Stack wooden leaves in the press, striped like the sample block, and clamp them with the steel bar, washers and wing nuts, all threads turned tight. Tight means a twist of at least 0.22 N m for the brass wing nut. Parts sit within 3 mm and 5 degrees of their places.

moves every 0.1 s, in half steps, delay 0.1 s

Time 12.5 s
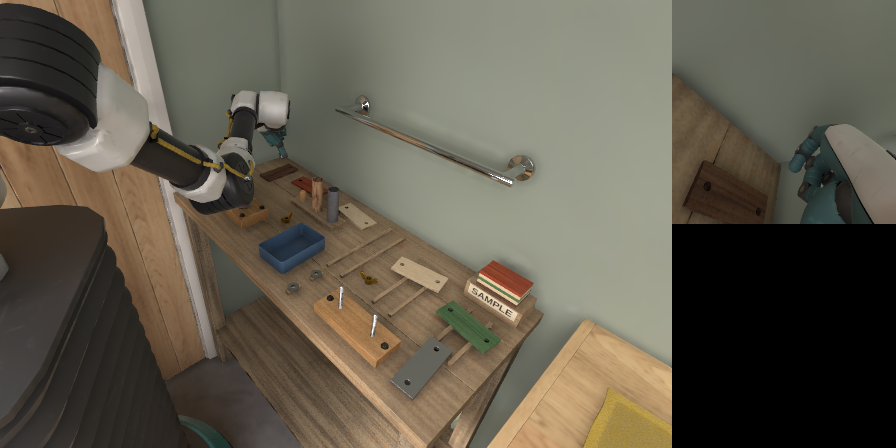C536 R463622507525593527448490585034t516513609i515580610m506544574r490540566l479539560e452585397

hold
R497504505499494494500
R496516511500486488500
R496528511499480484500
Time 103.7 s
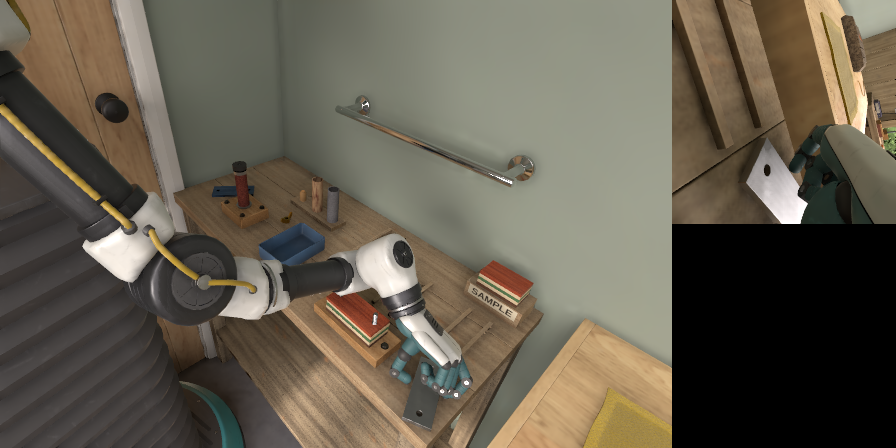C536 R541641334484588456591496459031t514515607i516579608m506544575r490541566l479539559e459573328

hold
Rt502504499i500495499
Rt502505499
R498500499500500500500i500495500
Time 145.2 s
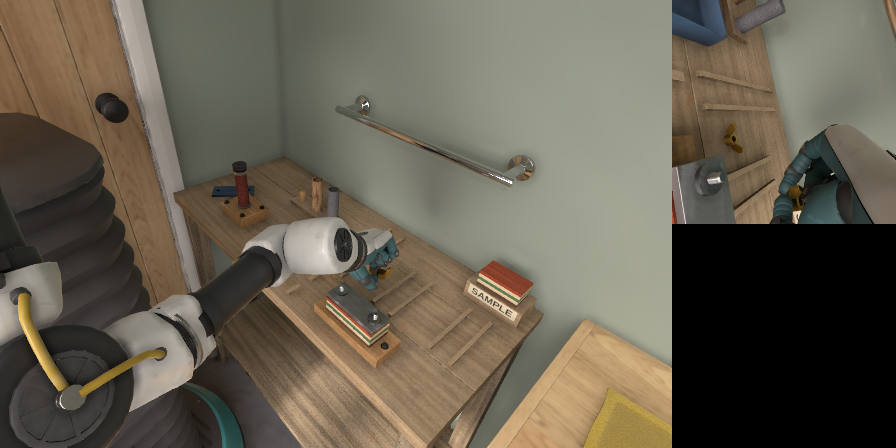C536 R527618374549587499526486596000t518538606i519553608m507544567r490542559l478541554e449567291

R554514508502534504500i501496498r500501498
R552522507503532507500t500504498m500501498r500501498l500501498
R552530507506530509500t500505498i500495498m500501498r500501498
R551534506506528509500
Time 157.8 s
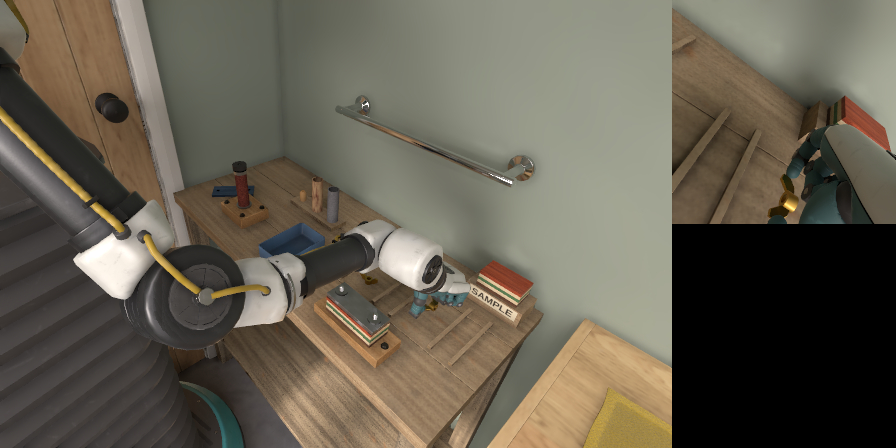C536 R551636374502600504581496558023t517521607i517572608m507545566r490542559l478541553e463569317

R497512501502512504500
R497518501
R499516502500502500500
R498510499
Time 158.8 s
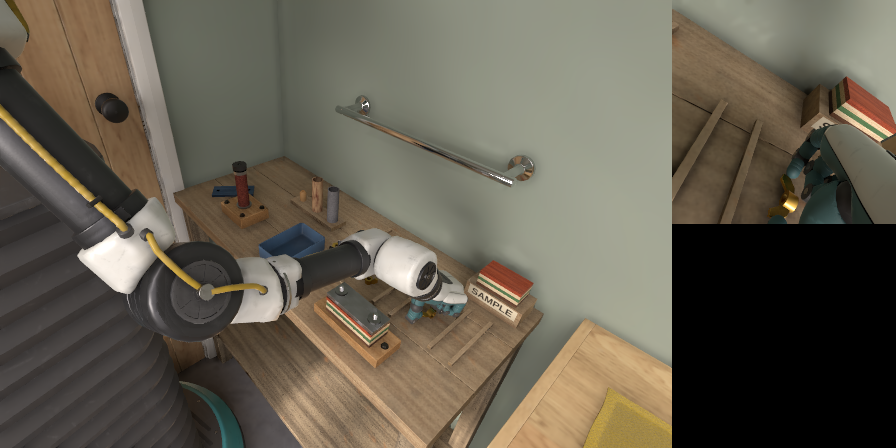C536 R550640374501600505584496554023t517521607i517572608m507545566r490542559l478541553e463570320

Rt500501500i500499500r500500501
Rt500499500i500501500m500500499r500500499
Rt500496500i500503500m500500499r500500499
Rt499494501i500506500
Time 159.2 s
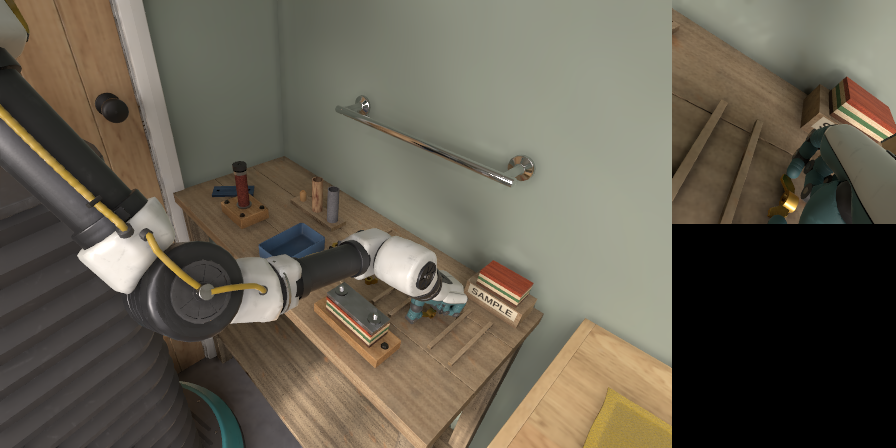C536 R550641374501600505584497554023t517520607i517573608m507545566r490542559l478541553e463570320

Ri499506501m500499504r500500502l500500502
Rm500500505
Rm500500506l501498503
Rm500500505r500500502l500498504
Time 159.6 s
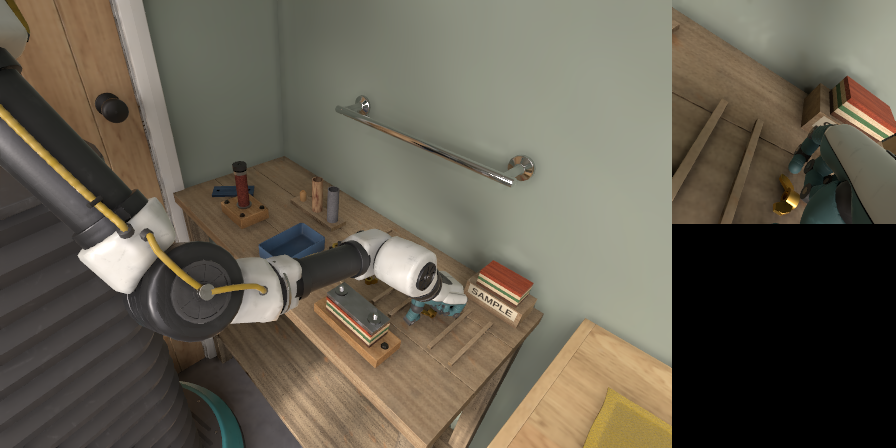C536 R550641374501600505584497554032t516515608i516579609m507544570r490542560l478541555e463570320

Rl500498503
Rr499500502l500500502
Rr499500502l501500502
hold
R497496501498502499500r500500502
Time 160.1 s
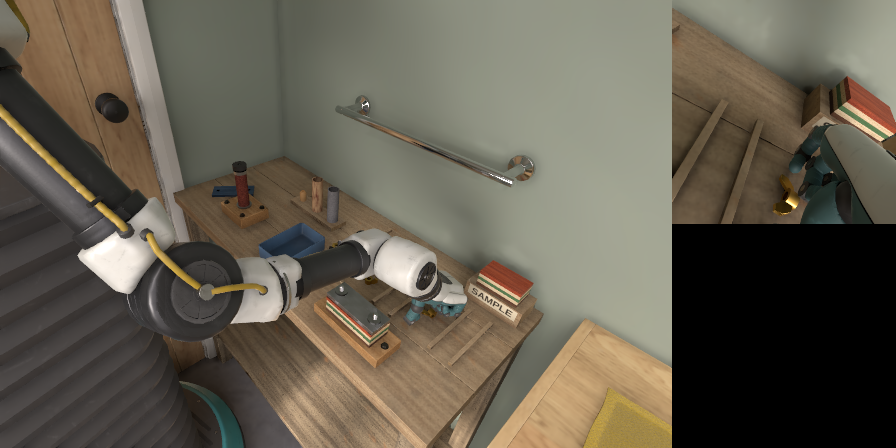C536 R550641374501600505584496554032t516515608i516579609m507544574r490542563l479539559e463570320

R497494501487502494500r500499501
R496490502475502487500r500499501
R497488505468502483500
R497488505467502482500r500499501
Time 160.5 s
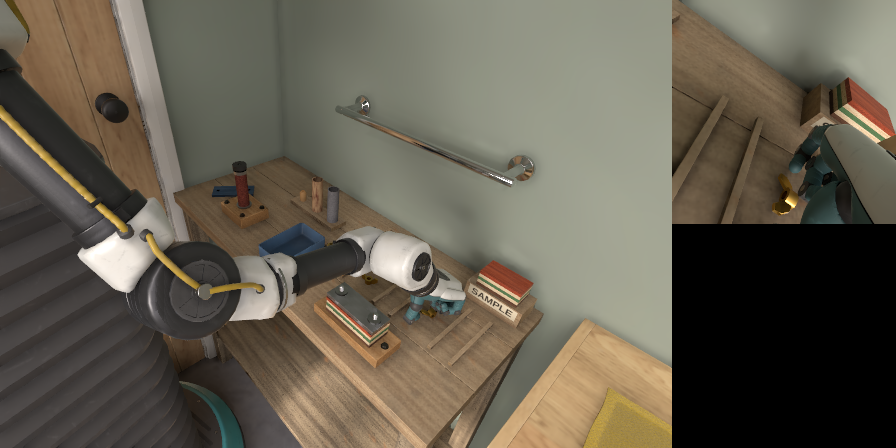C536 R550640374507600493585498553032t516515608i516579609m507544574r490541565l479539560e460573324

R497488505468502480500
R496490502469502481500
R496490502468502483500
R498490503467502482500
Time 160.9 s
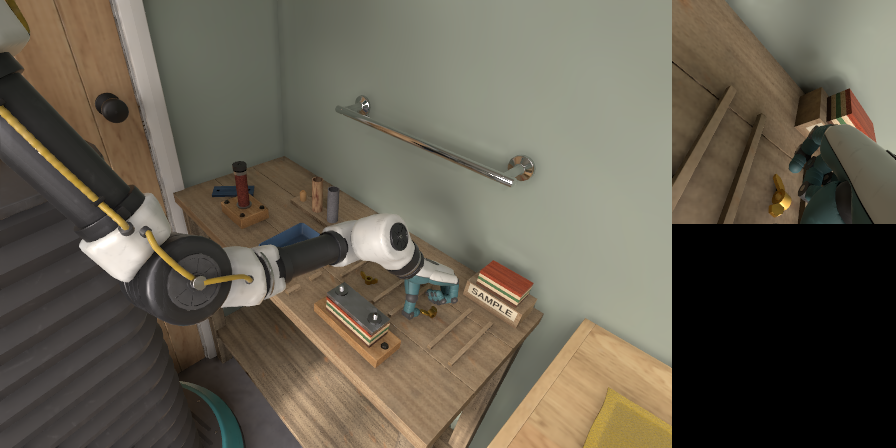C536 R551638374520593470585498552032t516515608i516579609m507544574r490540566l479539560e456575332

R498494503467502482500
R497496505468502483500
R496498502468502483500
R496498502470500484500
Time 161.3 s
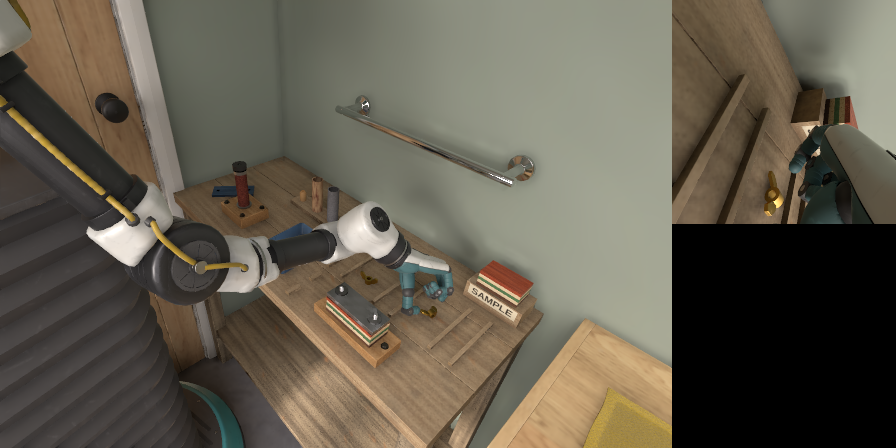C536 R551637374530581449586500551032t516515608i516579609m507544574r490540566l479539560e454575341

R497498501481500488500
hold
R498496499498500499500
hold
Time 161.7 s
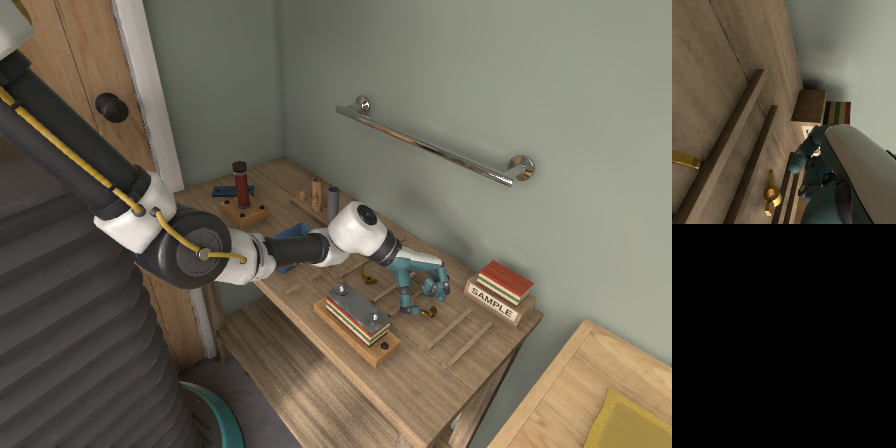C536 R551637374535572440586500551032t516515608i516579609m507544574r490540566l479539560e454575344

Rt500501500i500499499
R498498503495500508500
R499500506489500517500
R500500507487498520500
R501502506488498519500
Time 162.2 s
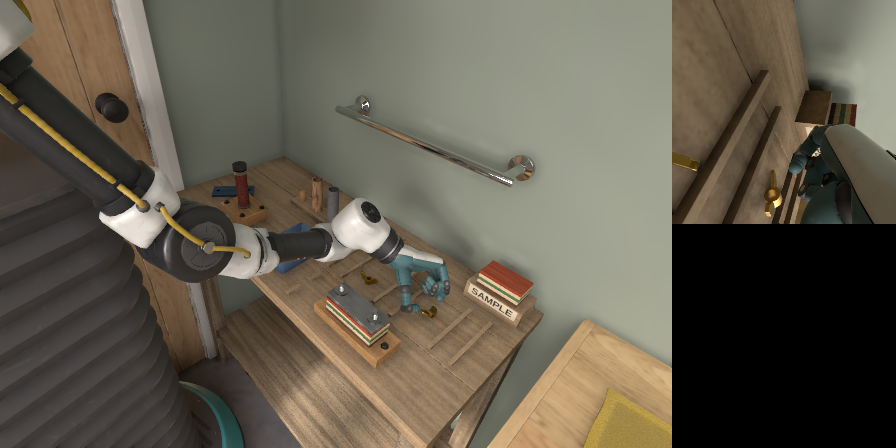C536 R551637374529572437586509551030t516516608i516578608m507544574r490540566l479539560e456573348

R500508504
R497512501498500503500
R496508500
R497500501
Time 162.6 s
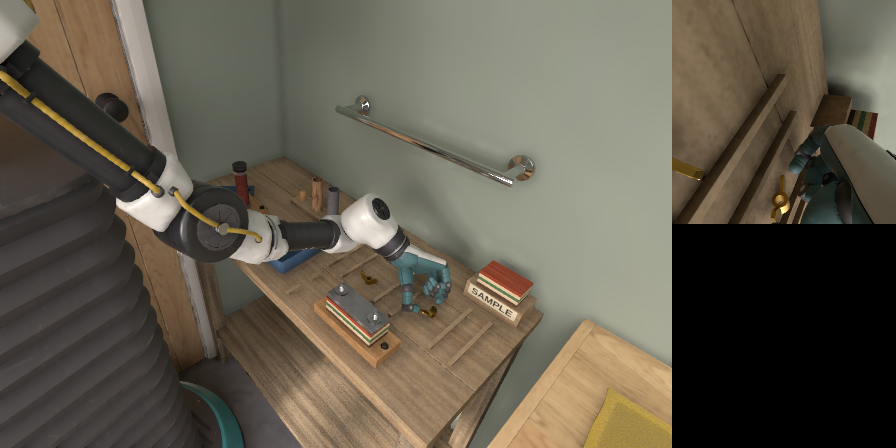C536 R551640375525571434584518551030t516516608i516578608m507544574r490540566l479539560e458571352

hold
Rt501503499i501496500
Rt501504499
Ri501495500
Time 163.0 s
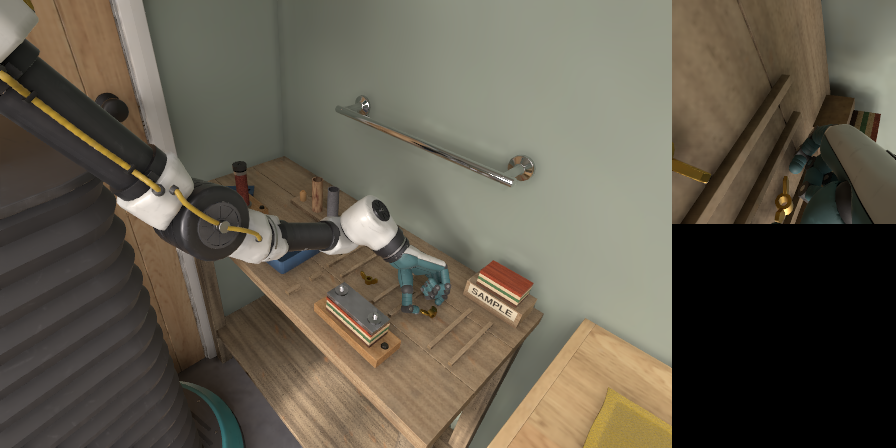C536 R551640375525571434584517551028t516517607i516576608m507544574r490540566l479539560e458571352

Rt500505500i500495500
Rt500504500i500495500
Rt500502500i500497500
Rt500500499i500497499l500500499
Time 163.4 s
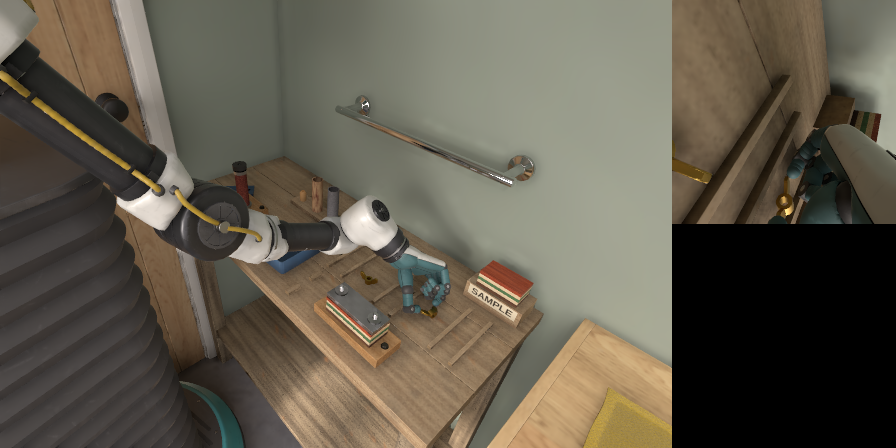C536 R551640375525571434584517551022t516520607i517572608m507544574r490540566l479539560e458571352

Rt500502499i501496498m500500498r500500498l500500498
Rm500500497r500500497l501500497
Rt500505498i501495498m500500497r500500497
Rt501506498i501494498m500500497r500500497l501500497
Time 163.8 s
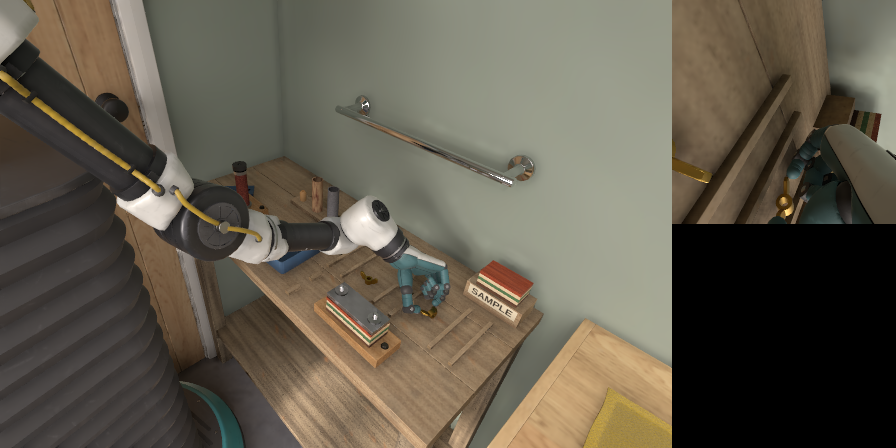C536 R551640375525571434584517551023t516520607i517572608m507544571r490540563l479539557e458571352

Ri501493498m500500497r500500497
Rt500507498i501492498m500500497l500500498
R498494499m500500497r500501497l500501498
R498488499
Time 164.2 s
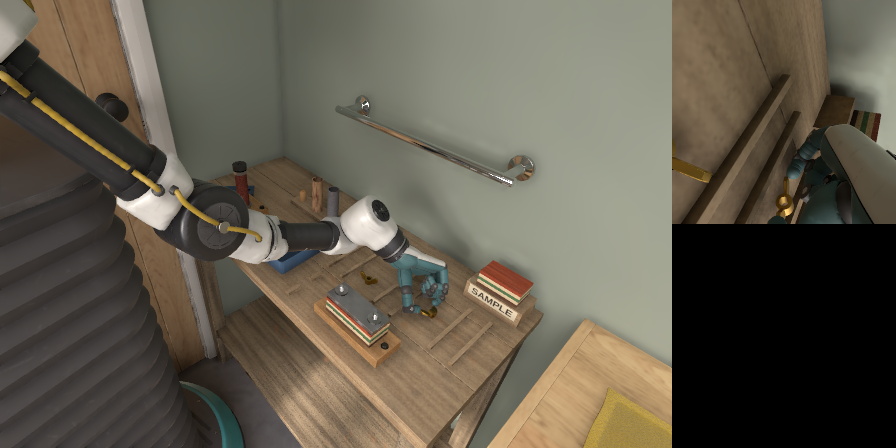C536 R551640375525571434584517551022t516520607i517572608m507544567r490540560l479539554e458571352

R498482499502500501500m500500497r500501497l500501498
R499482497513502506500
R499484494524504510500
R500486493529504514500i501492497m500501498r500501499l500501499
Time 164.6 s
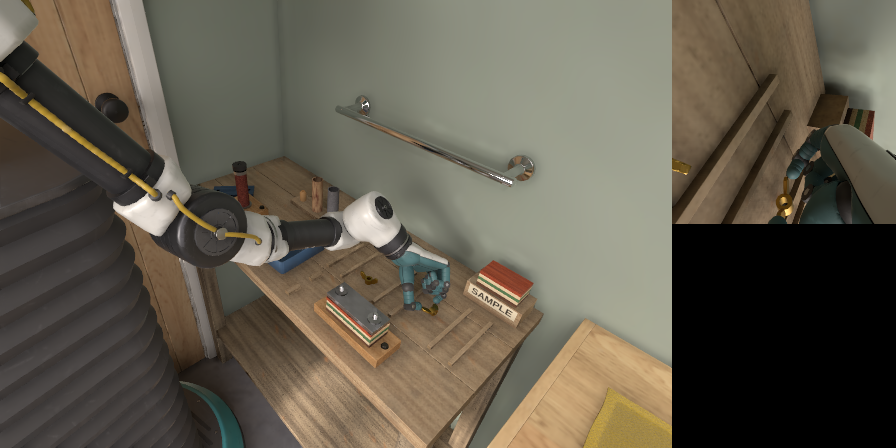C536 R551638375521577440584516551022t516520607i517572608m507544564r490541557l478540552e458572347

R500488496531502515500
R500488496532502513500
R499490497532502513500r500501499l500501499
R499488497531502515500
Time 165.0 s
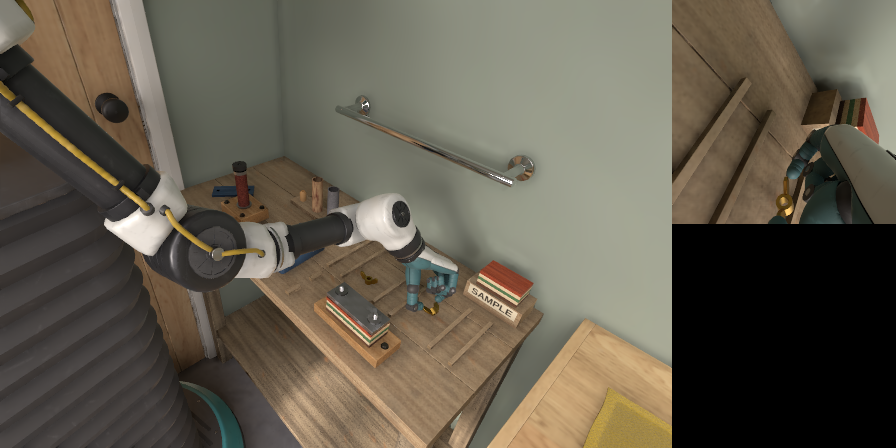C536 R551637374512591459584513553023t516520607i517572608m507545563r490542556l478541551e460572338

R500488496531502515500
R499492494531504515500
R499494494531504515500
R499496494531502515500
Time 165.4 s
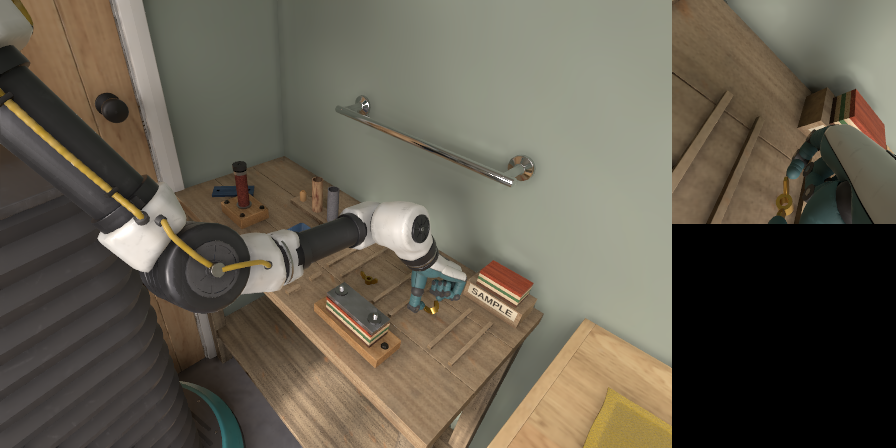C536 R551636374501598481584510554023t516520607i517572608m507545563r490543556l478542551e463571328

R500496496532502513500
R499496494532502513500
R500496496531502515500
R499498494531504515500
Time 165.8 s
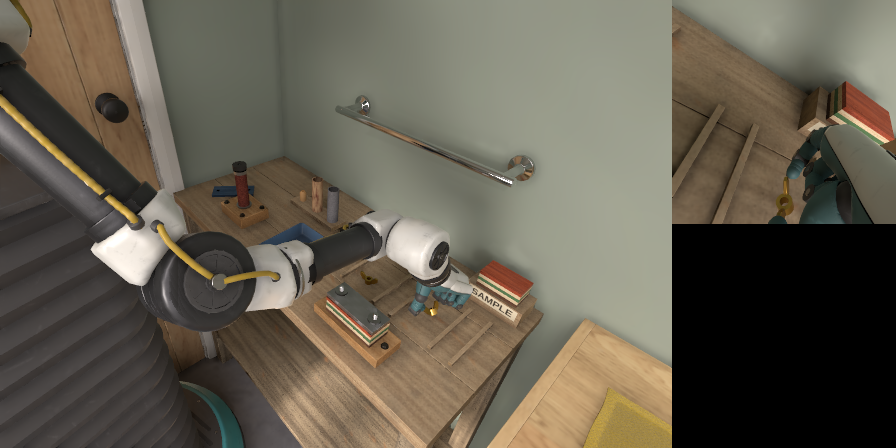C536 R551636374491600504584506555023t516520607i517572608m507545563r490543556l478542551e467568320

R499496497531504515500
R498498496531502515500
R499498494531502515500
R499498494531504515500
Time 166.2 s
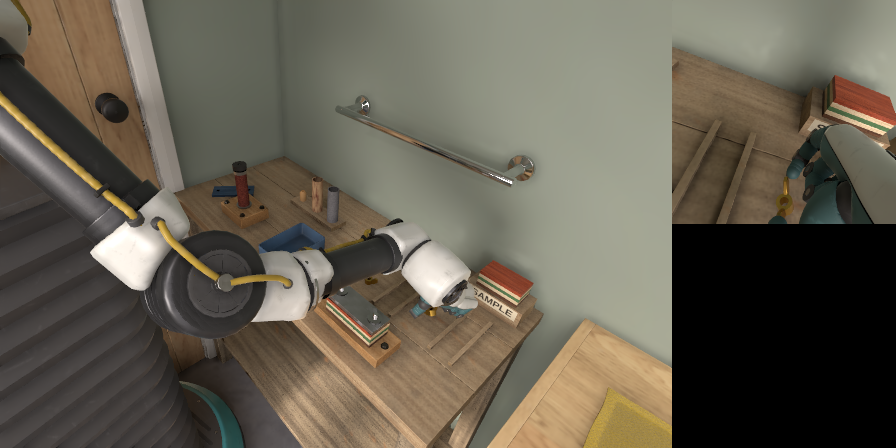C536 R550636374481595526584502554023t516520607i517572608m507545563r490543556l478542551e470564316

R499496497529504514500
R498494499521502508500
hold
hold
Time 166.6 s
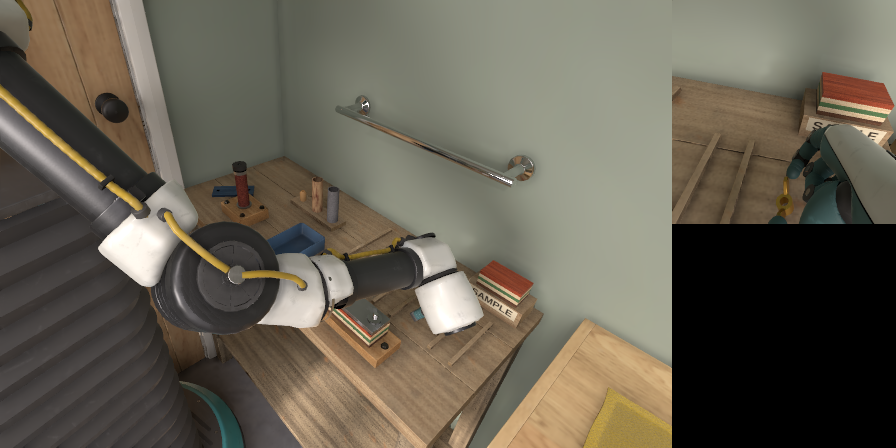C536 R551636374476588540585500552023t516520607i517572608m507545563r490543556l478542551e473561315

hold
hold
hold
R496496500500512500500
R494496499502524501500
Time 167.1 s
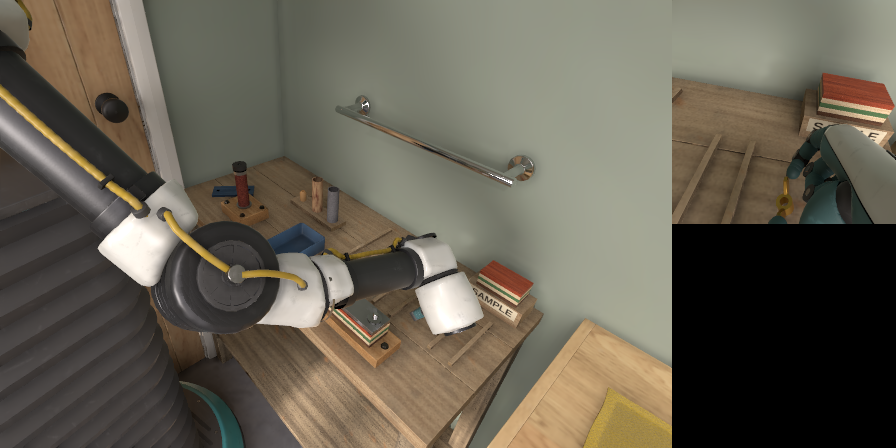C536 R551636374477588541587500550023t516520607i517572608m507545563r490543556l478542551e472562314

R490498496502532501500
R490496496503538499500
R489496498503538499500
R491496499504538500500
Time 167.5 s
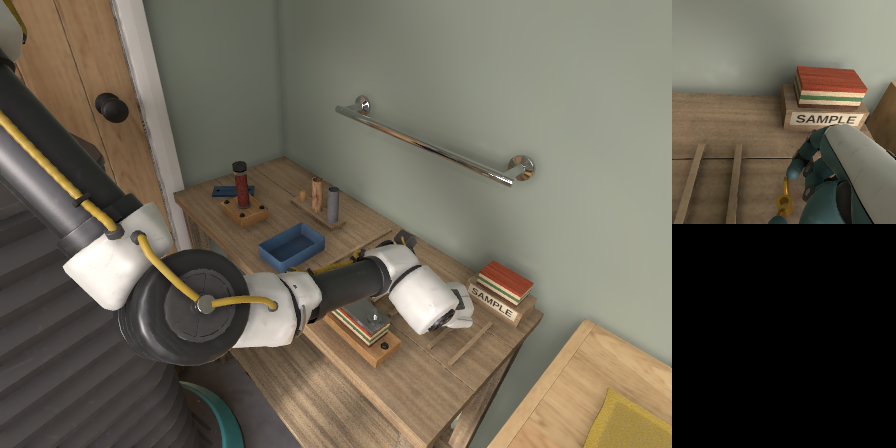C536 R550636373487588547596500526023t516520607i517572608m507545563r490543556l478542551e465566309

R493498500504540500500
R493498500504538500500
R492496502503532499500
R493498500503526499500
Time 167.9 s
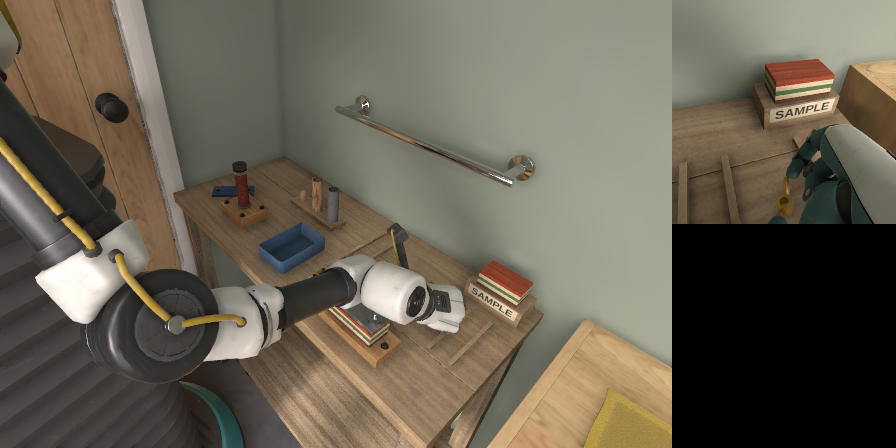C536 R549636373500586551600500500023t516520607i517572608m507545563r490543556l478542551e458571309

R496504500503516499500
R497510501500508500500
hold
R499500502t501505499i501494498
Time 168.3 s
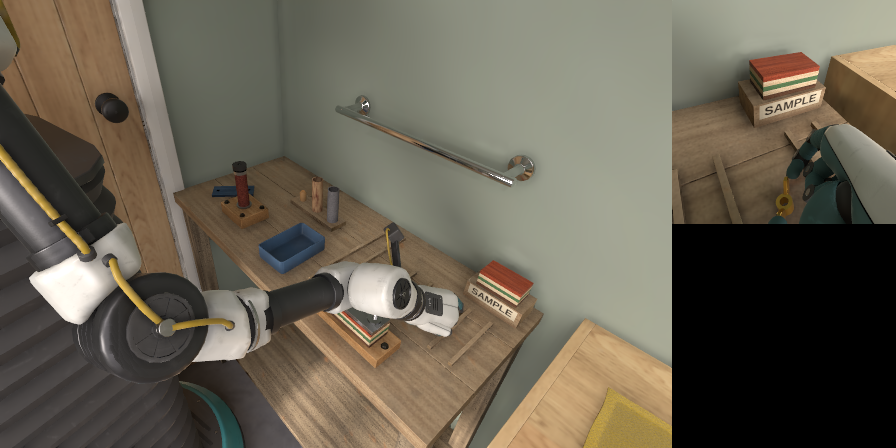C536 R549638373504586551600500492023t516520607i517572608m507545563r490543556l478542551e456572311

Rt500502499i500498499
Rt500499500i500501500
Rt498497500i500503500
Rt498494501i499505500
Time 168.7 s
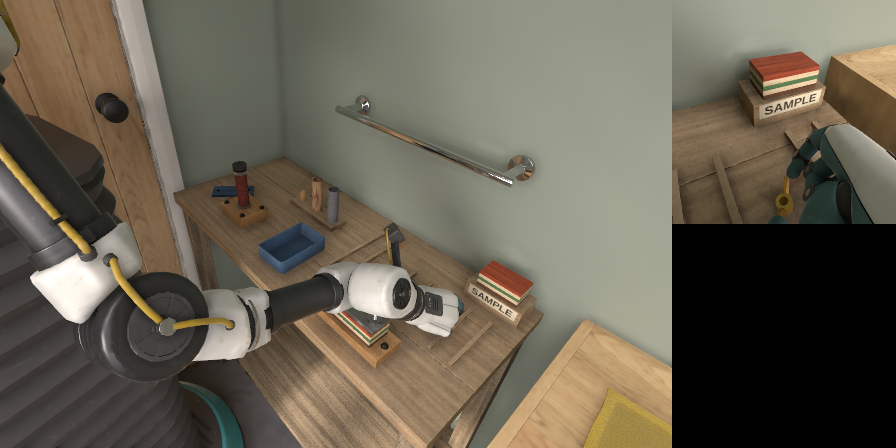C536 R549638373504586551600500492025t516519607i517573608m507545563r490543556l478542551e456572311

Rt499495501i499506500m500499505r500500503l501498504
Rm500499506r500499504l500499503
Rt501500500m500500506r500498507l501498505
Rm500500506r500499504l500500503
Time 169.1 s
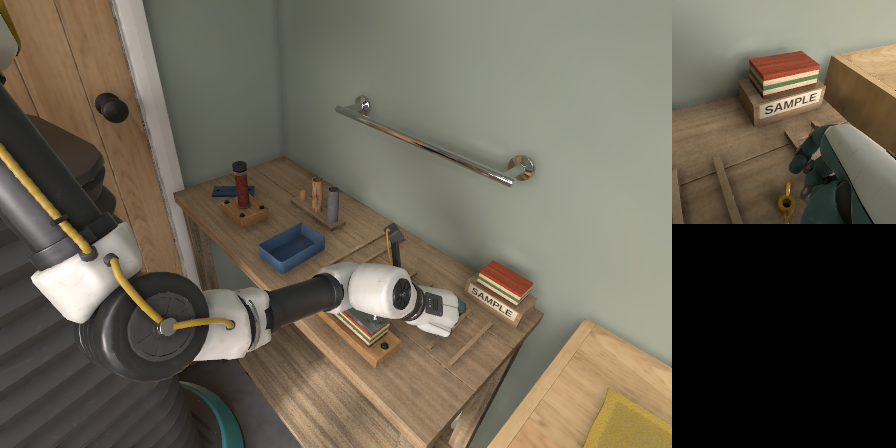C536 R549638373504586551600500492032t515515608i516579608m507544569r490541560l478540555e456572311

Rm500499505r499500503l500500503
Rr500500502l500500502
Rr500500502
Rr500500502l501500501
R499492502t501504499i501494499m500500501r500499502l501499502
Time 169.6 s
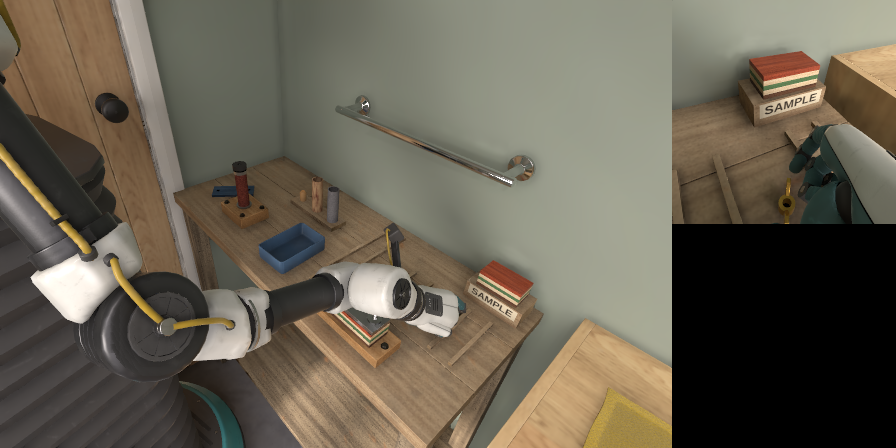C536 R549638373504586551600500492031t516515608i516579608m507543574r490541565l478540558e456572311

R499470502t501506500i500499500
R497450501498496499500t500503500i500498499m500500499r500500499l500499500
R498456499492486495500t501504499i501495500m499500500r499500500l500500501
R500476500486478489500i501495500r500500501l500501500
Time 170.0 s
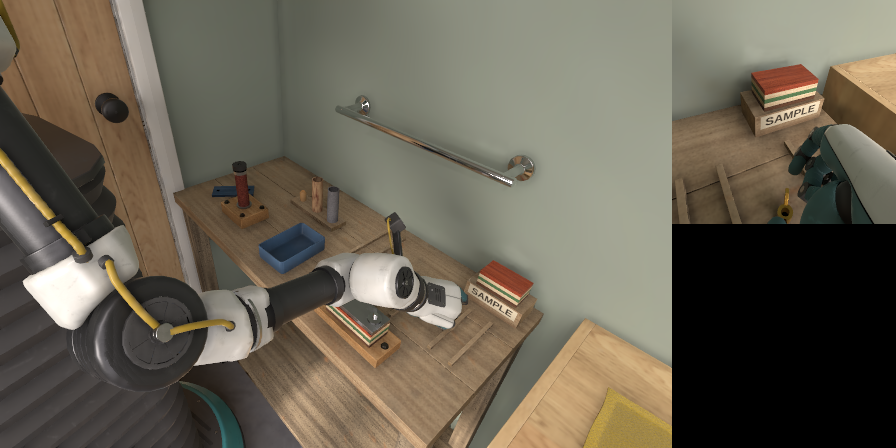C536 R548631373503587549600498497023t516520607i516575608m506543574r490540565l479539559e457570306

R501488503484472488500t500503499i500495500r500500501
R498492503482470487500i500496500
R499492502482468487500t500501500
R499494502481470486500t500503500l500499500
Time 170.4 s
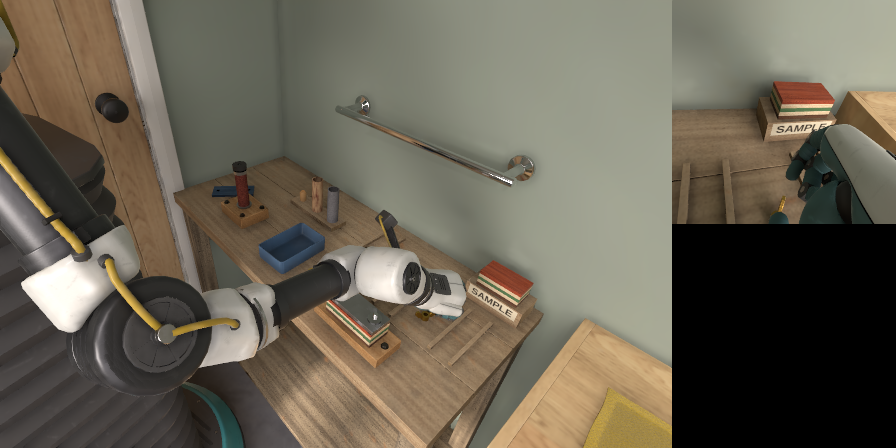C536 R549630373503592538598489519017t517523606i517569608m506543574r490540566l479540559e459569305

R499494502483470485500t500501500i500498499
R497496501483470485500t500503499i501495498m501500498r500500498l501500498
R497496501482470484500t501500500i500499500m501500500r500500499l501500500
R497496501482470484500t500502500i500498500m500501499r500500499l500500499
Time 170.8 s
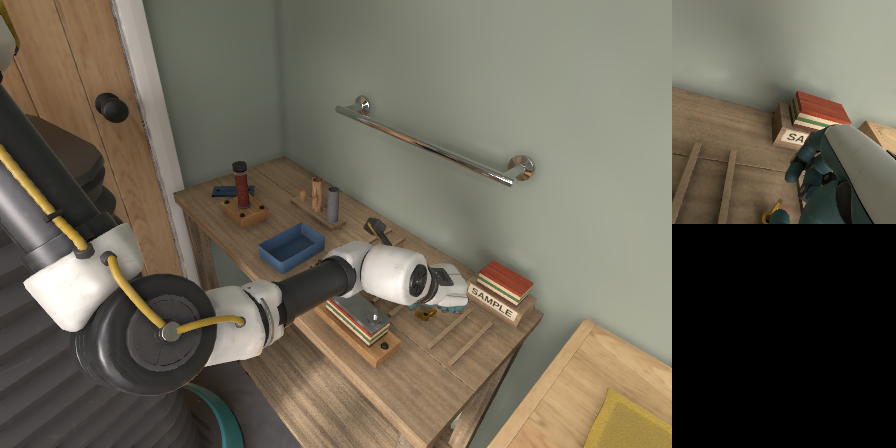C536 R549630372506596527589483542013t517526606i518565607m506543573r490540565l479539559e460568305

R499496502483470485500t500500501i499502501m500501501r500500501l500500501
R499496502482470487500
R496496502482470484500m500500501
R496498502482470484500i500501500
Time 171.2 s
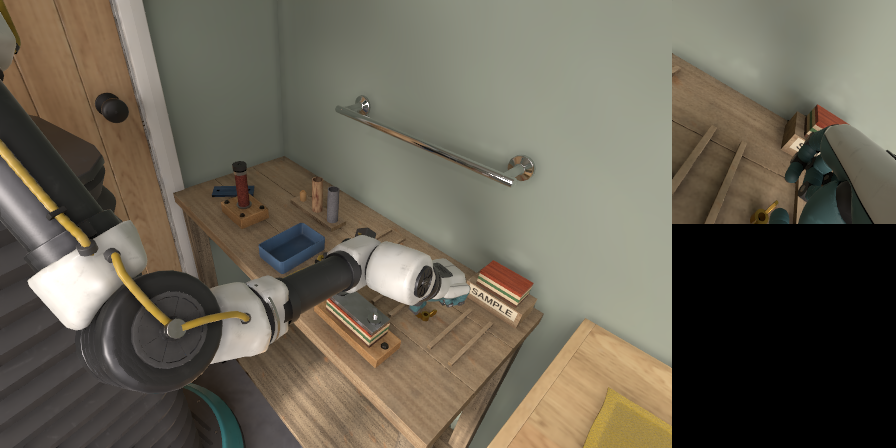C536 R549629372512598516576480562014t517526607i517567608m506544574r490540566l479539559e461567304

R494500501483470485500
R497500501483470485500
R497502501483470485500
R496502502483470485500
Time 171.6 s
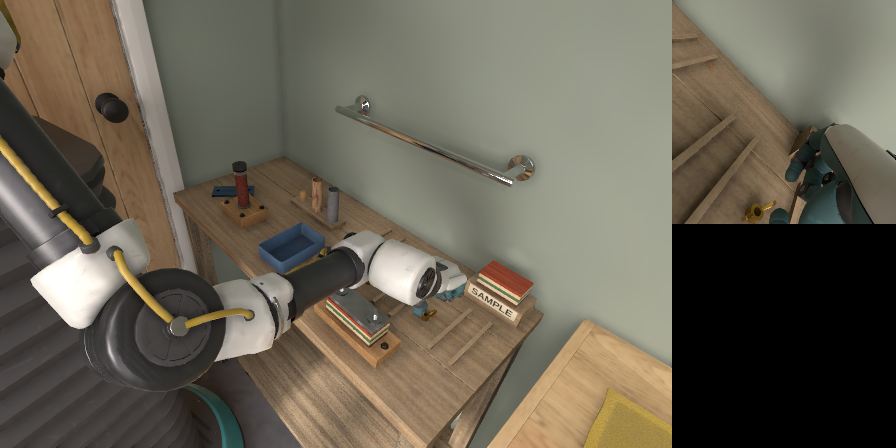C536 R549630372521598508558482580014t517526607i517568608m506544574r490540566l479539559e462566305

R496502502483470485500
R496500502483470482500
R497500501485470483500
R496502500483470485500
